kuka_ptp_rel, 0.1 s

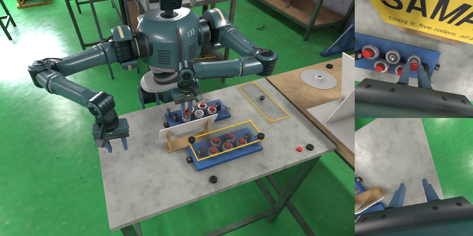R joints 107 70 -104 109 -84 90 -132, 420 -343 991, 1 1 -100, -17 -98 -1, 45. L joints 89 10 -91 117 -92 90 -74, 290 -26 943, 0 1 -100, -1 -100 -1, 19. Torso joints 387. Base. Camera 972 -291 1656, -66 21 -72, 34 94 -3

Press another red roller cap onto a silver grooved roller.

L: PTP_REL {A1 -0.30, A2 -0.11, A3 -0.36, A4 -0.01, A5 -0.45, A6 -0.23, A7 0.12}
L: GRIP(9.1)
